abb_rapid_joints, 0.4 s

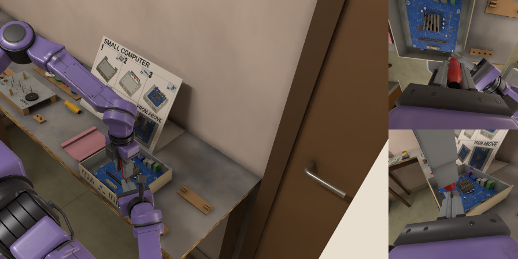R joints 14 73 129 125 137 16 -96, 417 -115 89, 40 86 -31, 91 -42 0, 5. L joints 111 -3 70 87 88 84 55, 414 -111 156, 1 0 -100, -6 -100 0, 27. Torso joints 755. Base. Camera -56 -701 974, 60 45 -66, 65 -75 8
T_ROB_R: MoveAbsJ [13.8,73.5,129.4,124.9,137.2,16.4,-95.7], vmax, fine, tool0;
T_ROB_R: g_MoveTo 4.7;
T_ROB_L: MoveAbsJ [110.8,-2.8,69.6,87.4,88.4,83.8,55.2], vmax, fine, tool0;
T_ROB_L: g_MoveTo 27.1;
Set_torso [754.8];
Set_base [0.0,0.0,0.0];

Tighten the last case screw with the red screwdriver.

T_ROB_R: MoveAbsJ [14.7,73.2,128.4,125.2,136.3,16.4,-94.8], vmax, fine, tool0;
T_ROB_R: g_MoveTo 6.3;
T_ROB_L: MoveAbsJ [111.2,-3.1,69.0,87.0,89.6,83.5,-8.1], vmax, fine, tool0;
T_ROB_L: g_MoveTo 11.7;
Set_base [0.2,0.0,0.0];
